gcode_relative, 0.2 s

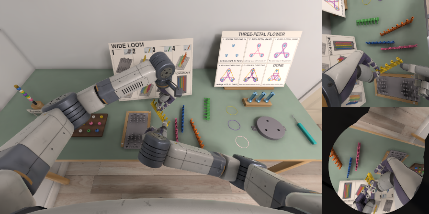R 421 -9 115, 92 -27 -28, -16 38 -91, 13, tips 14 31 124, 15 74 125, 6 43 66, -9 40 59, -19 33 62. L 513 2 114, -22 46 -86, -45 73 50, 0, tips 15 -37 124, 17 -54 126, 7 -45 63, -10 -43 56, -21 -42 52. Base. Head 0 53. Camera 125 0 633, 60 0 -80, 0 -100 0

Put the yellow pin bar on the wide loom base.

T1 G91 G1 X-10.6 Y-23.3 Z17.1 A1.1 B0.0 C0.1 S13.0
T2 G91 G1 X-0.3 Y0.5 Z-0.2 A-0.2 B-0.2 C-0.2 S0.0
